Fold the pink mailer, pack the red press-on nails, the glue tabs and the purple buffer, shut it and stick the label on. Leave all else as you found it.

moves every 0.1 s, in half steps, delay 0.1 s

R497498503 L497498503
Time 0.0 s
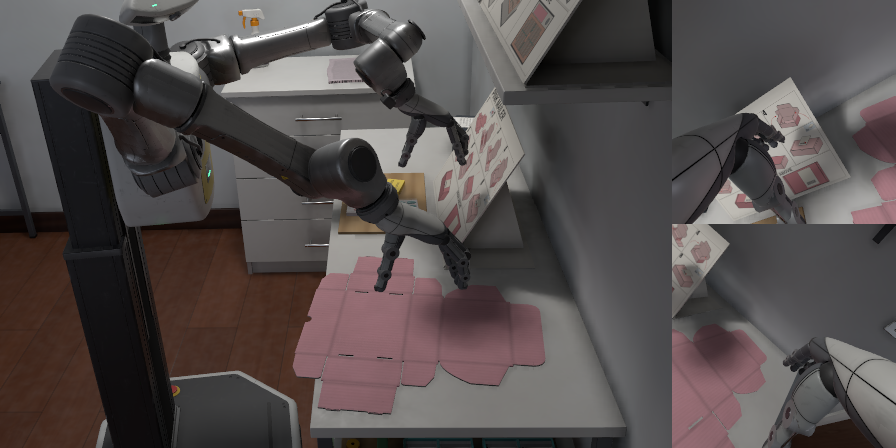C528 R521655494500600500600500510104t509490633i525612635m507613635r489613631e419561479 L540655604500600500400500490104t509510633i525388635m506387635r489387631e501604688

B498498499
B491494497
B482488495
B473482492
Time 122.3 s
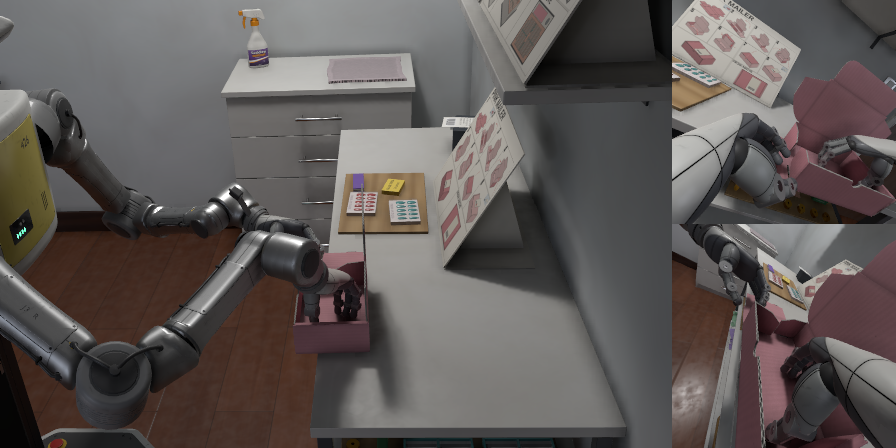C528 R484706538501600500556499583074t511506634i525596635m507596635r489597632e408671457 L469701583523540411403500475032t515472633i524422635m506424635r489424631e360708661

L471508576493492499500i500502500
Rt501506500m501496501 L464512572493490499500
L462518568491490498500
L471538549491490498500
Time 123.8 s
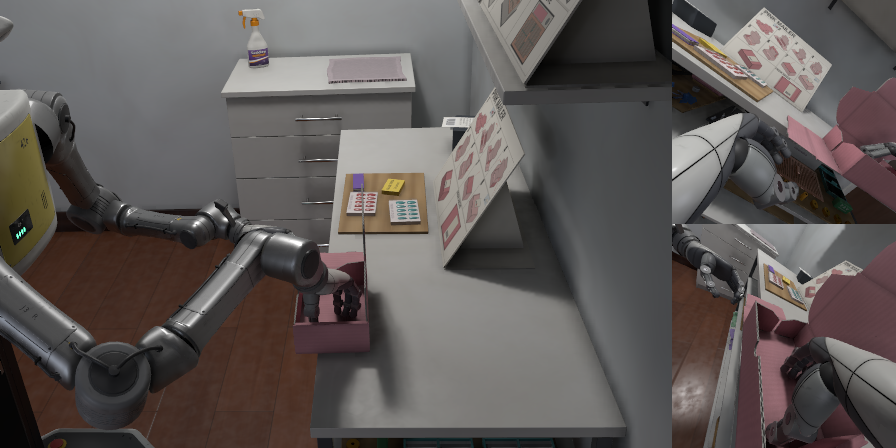C528 R484706538501600501556499583074t511505634i525596635m507596635r489597632e408671457 L460716605534531411407500464035t514475634i524423635m506424635r489423631e336706668

hold
hold
R496522496 L517500496t500497500i500502500m500502500r500503500
R496526496 L534500496t500496499i500500501m500501500
R497526497 L542500495500502500500t501486497i500505499m500503499
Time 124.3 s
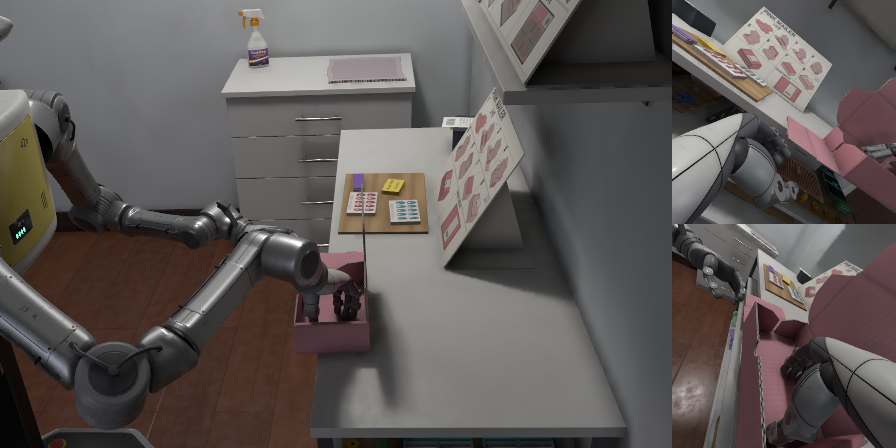C528 R483706538501600501556499583074t511506634i525596635m507596635r489597632e408671457 L462716604534531411407500464033t515474634i524424635m506425635r489424631e337706667

L537496496501502499500t500501500i500501500m500501500r500500501
Rm500496502 L524476498505504494500t499503501r500499500
Rt501507501 L510456498511508485500t499508502i500497501m500498501r500498500
L501452499515512478500t499504500
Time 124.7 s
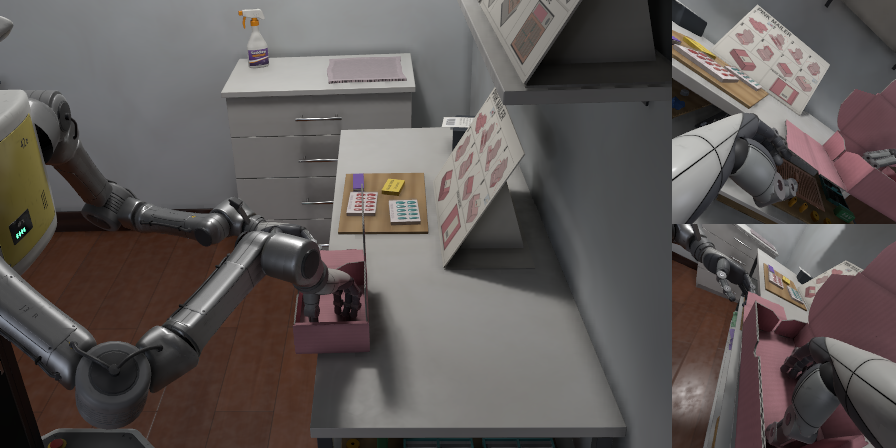C528 R484706538501600501556499583075t511505633i525596635m506596635r489597632e408671457 L469713604532532411406504467030t515472634i524426635m506426635r489425632e345705669

Rt501508501 L500456494517514472500i501498500m500498500
L501462493517516470500t500502500i501498500m500498500r500498500
Rm501497501 L502464489518518468500r500499500
L505466486518518468500t500502500i500497500m500498500r500498500
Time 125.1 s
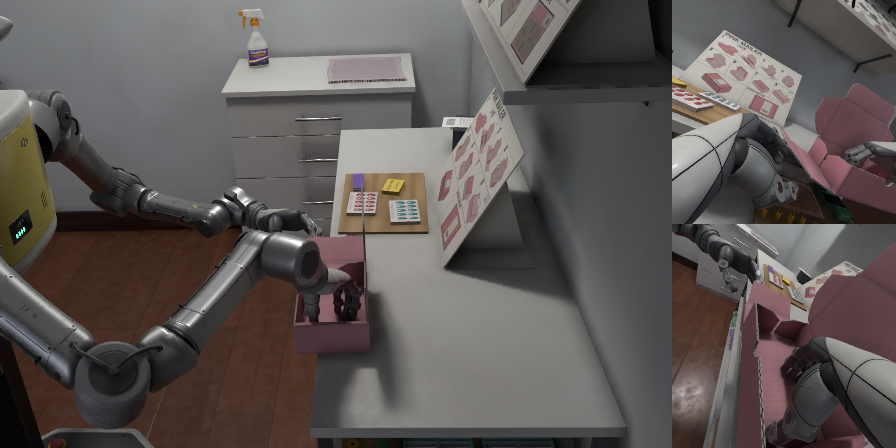C528 R484706538501600501556499583075t511505634i525596635m506595635r489597632e408671457 L469704603530537412406526479036t514475634i525423635m506423635r489423631e349699676

Rt501508500m501498501 L508468483520516469500
Rt501509500 L510468480519516471500t500503500i500496500m500497500r500497500
L512468478519516471500t500501500m500498500r500498500
L512472475518518468500t500503500i501495500m500497500r500497500
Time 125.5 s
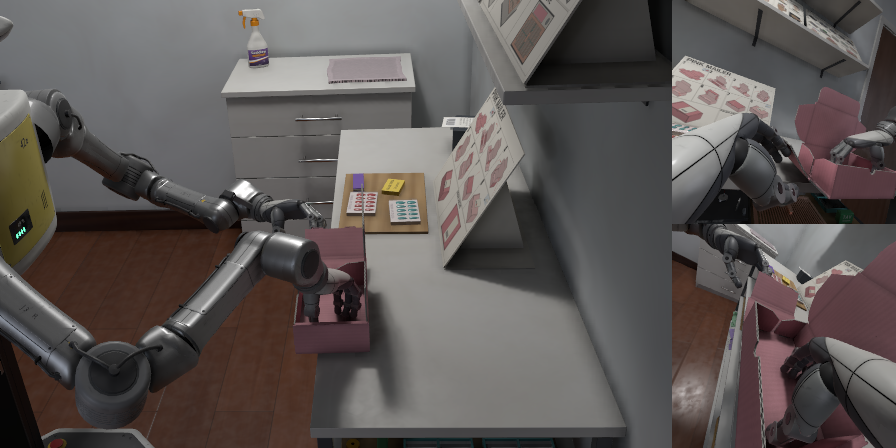C528 R484706538501600501556499583075t511505634i525596635m507596635r489597631e408671457 L471697599528544415414550497041t514478634i525420635m506420635r489420631e359690684

Rm500498502 L512474473518518468500t500502500m500499500r500499500
R496526496500498503500 L512476473519516471500t499503500i500494500m500497500r500497500
L511478470519516471500i500496500m500499500r500499500
Rt501509501 L513482468519518471500t500503500i500494500m500497500r500497500
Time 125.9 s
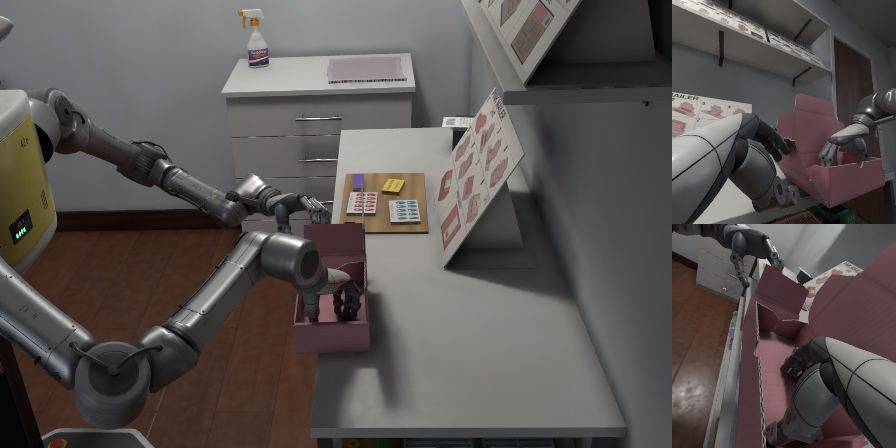C528 R484706538502600501556499583074t511505634i525596635m506596635r489597632e408671457 L473692594529549418427567515047t513480634i525416635m506418635r488417631e369683687

L514484467520518469500i500496500
L515486465520516469500t500503500i500495501m500497500r500497500
L514488464519516471500
Rt502509500 L514490464519518471500t500502500m500498500r500498500
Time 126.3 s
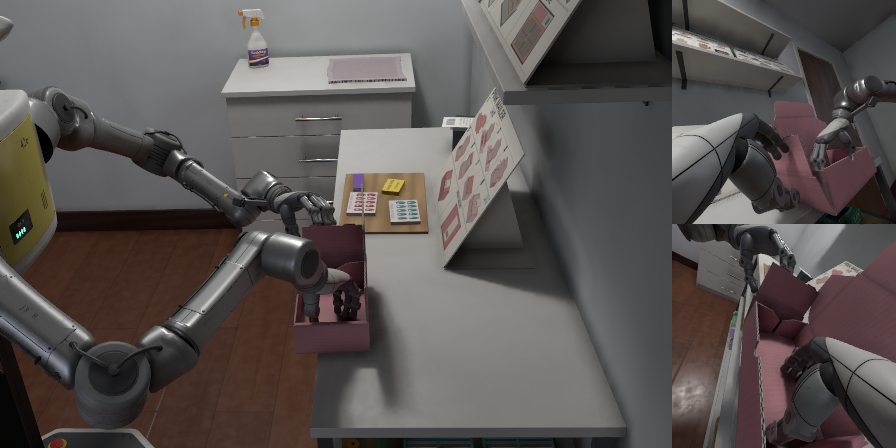C528 R484706538502600500556499583074t511505634i525596635m506596635r489597632e408671457 L476690588530554421444577531053t513483634i525412636m506415635r488415631e377678687

L517492464519518471500
L515494463519516471500e550480481
Rm501499501 L514496461520516469500i500500499
L511500461520516469500
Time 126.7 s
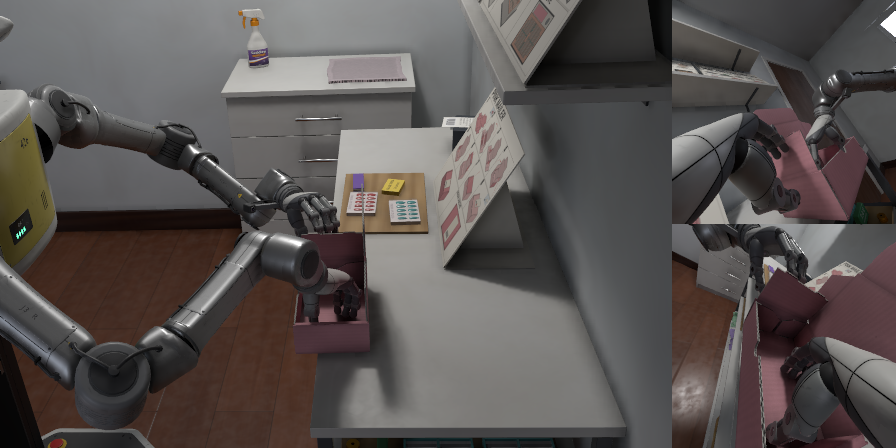C528 R484706538502600501556499583074t511505634i525596635m506596635r489597632e408671456 L479689580534558426469581549055t513484634i525411636m506414635r488414631e390672684

L510502463519518471500i501501499
Rt502510500 L513510465517522478500i501500500
L517518470519524488500
Rt502510501 L513522477523520499500
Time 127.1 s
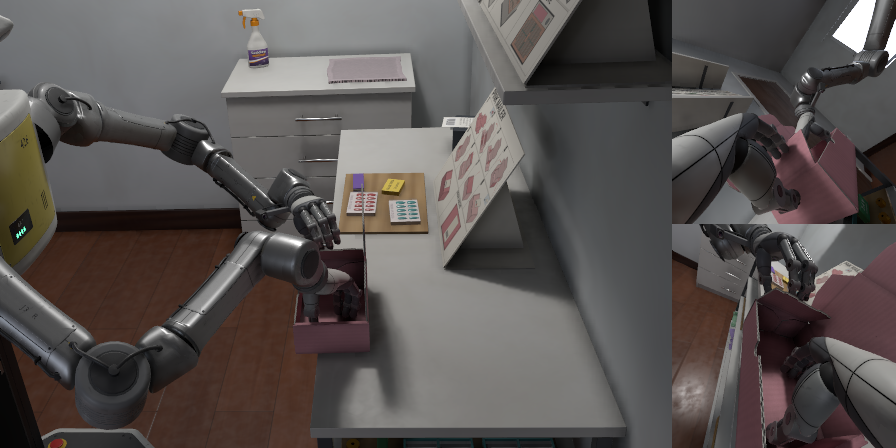C528 R484706538501600500556499583074t511506634i525596635m507597635r489597632e408671456 L482691574533562429490577563055t513484634i525413635m506414635r488414631e400665679

L508524485527516509500i500500501
L507534490523516513500
L507540490516518512500t500499500m500501500r500501500
L505530491519514512500t500497500i499502500r500503500
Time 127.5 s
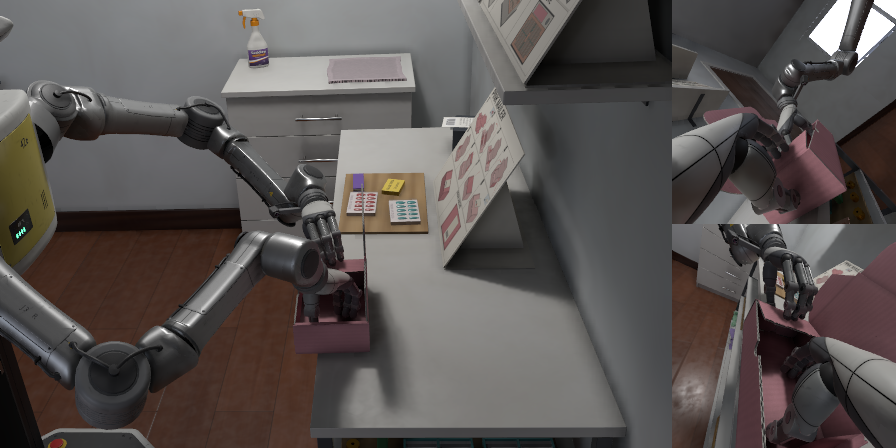C528 R483706538501600500556499583074t511506634i525596635m507597635r489597632e408671457 L483697572521573435493568573056t513484634i525411636m506413635r488414631e408656677

L504512493526510510500t500492499i499504499m500503499r500504500
Rm500498502 L503502494530508509500t500493499
L504504493533508508500t500494500i500504500m500503500r500503500
L505506494534508510500t500496500i500503500m500503500r500503500
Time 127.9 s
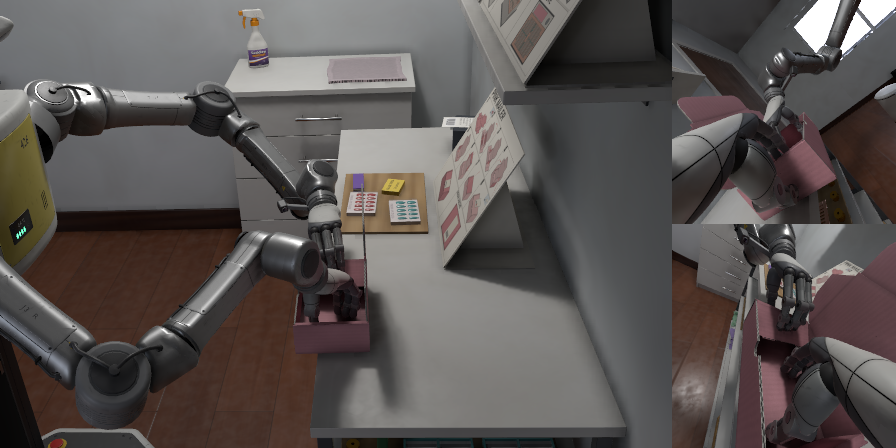C528 R483706538501600500556499583074t511506634i525596635m507597635r489597632e408670457 L483700571511584447495554584046t514477633i524415635m506415634r488417631e417646672

Rt501509500 L505506494532508510500t500497500i500503500m500504500r500501500
L503506497522506506500t500496499i500504500m500504500r500501500
Lt500497499m500504500r500501500
Lt499505501m500502501r500501500
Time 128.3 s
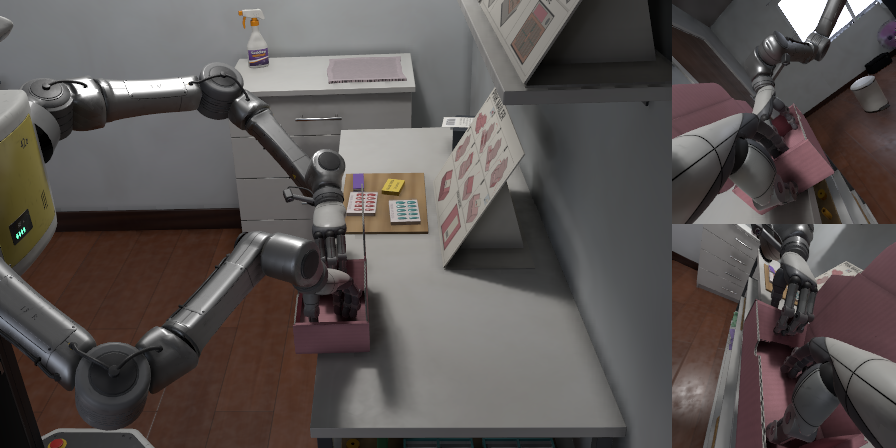C528 R483706538501600501556499583074t511506634i525596635m506597635r489597632e408671456 L484701571505593463497538593039t515473633i525418635m506418635r488418631e424633666

Rm501497501 Lr500500499
Lt499506501r500499500
L501502499501502501500t500499500i501500500m501500500r500502500
L503504500514504502500t501495500i501500500r500504500
